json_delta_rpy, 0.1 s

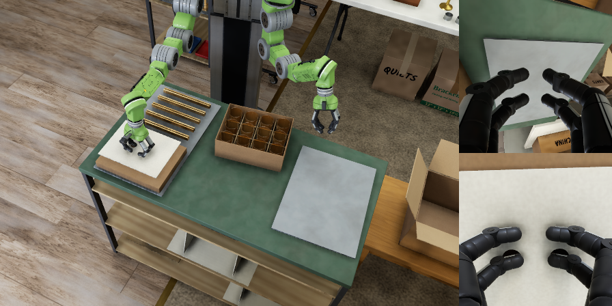R 726 -235 44, 15 -3 -99, -20 -98 0, 25, tips 19 -22 130, 18 19 129, -18 22 130, -18 -23 131. L 498 492 151, 34 24 -91, 1 97 26, 16, tips 18 16 147, 18 -16 147, -18 -16 146, -18 16 147. Base. Camera 1719 337 1482, -60 -11 -79, -23 97 3

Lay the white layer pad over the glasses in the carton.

{"right": {"grip": 0.15, "thumb": {"thumb_x": 0.0, "thumb_y": 1.6, "thumb_z": 0.6}, "index": {"index_x": 0.0, "index_y": -1.0, "index_z": 0.3}, "middle": {"middle_x": 0.0, "middle_y": -1.6, "middle_z": 0.7}}}
